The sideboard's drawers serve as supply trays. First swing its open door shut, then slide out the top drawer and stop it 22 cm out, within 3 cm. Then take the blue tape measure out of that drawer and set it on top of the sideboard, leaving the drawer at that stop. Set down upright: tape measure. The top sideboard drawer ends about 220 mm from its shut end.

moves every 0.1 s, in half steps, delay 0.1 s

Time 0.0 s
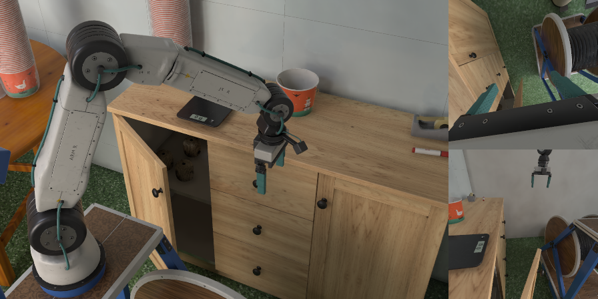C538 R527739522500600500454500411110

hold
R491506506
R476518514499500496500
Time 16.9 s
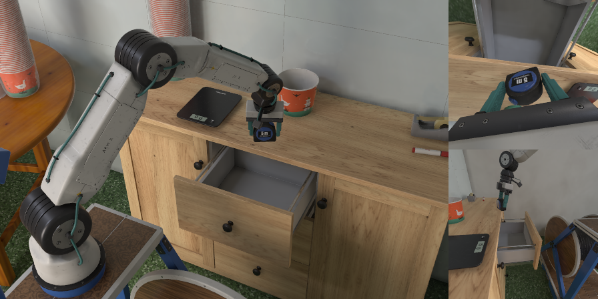C538 R528762604502597524400500509073

R546502587
R538516573
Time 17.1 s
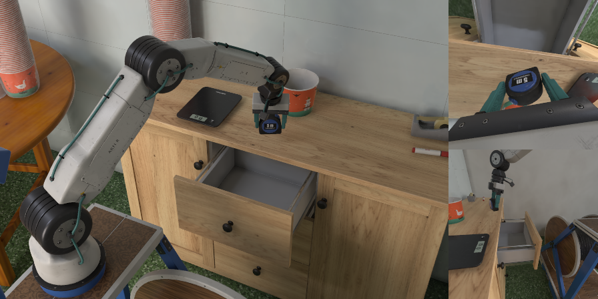C538 R534762614502597524400500509073

R529532555
R517546532
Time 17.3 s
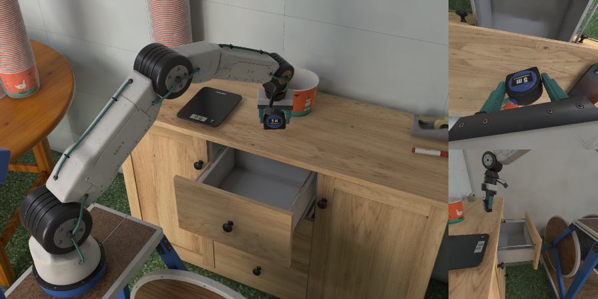C538 R537765621502597524400500509073

R504552511
R500542500
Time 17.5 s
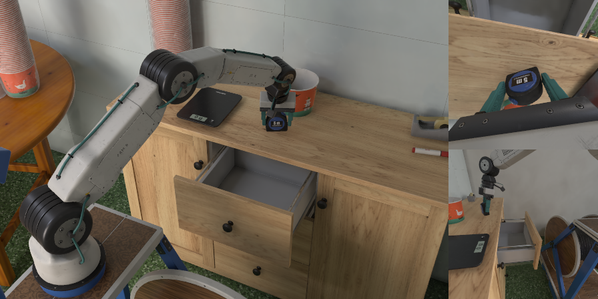C538 R539770624502597524400500509073

R499532498
R500520500
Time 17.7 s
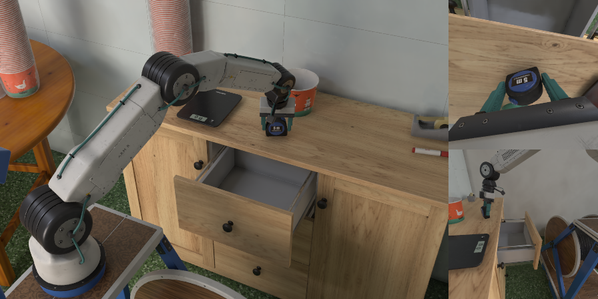C538 R539775624502597525400500509073

R500512500
R500504500
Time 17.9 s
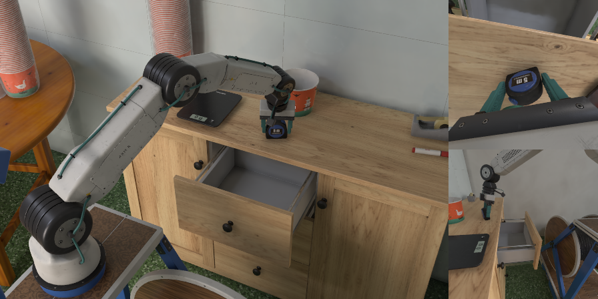C538 R539777624502597525400500509073

hold
hold
R500502500500500500528
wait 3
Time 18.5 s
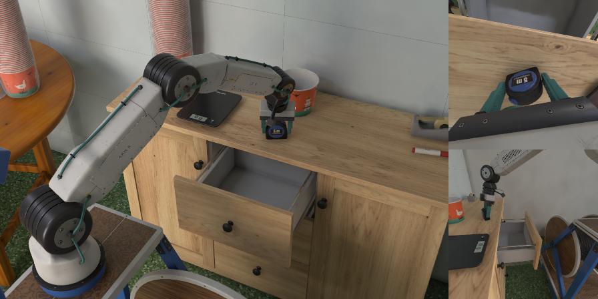C538 R539777624502597525400500509073

hold
hold
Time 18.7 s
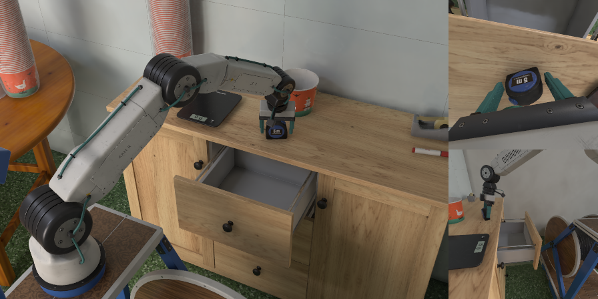C538 R539777624502597525400500509099

R500490500
R499470498
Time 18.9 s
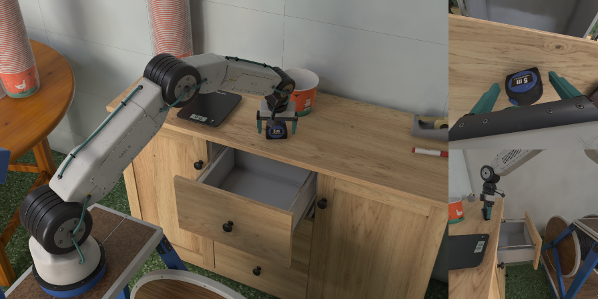C538 R539778624502597525400500509101

R499444498
R499422498
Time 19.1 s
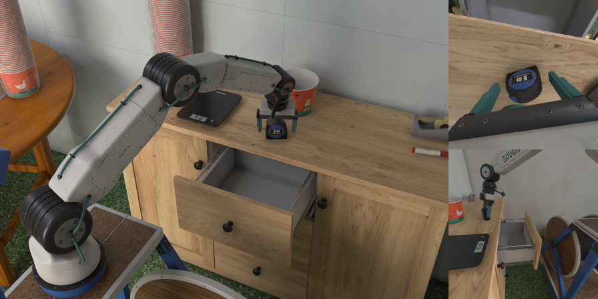C538 R539775624502597525400500509101

R493414488
R485414469
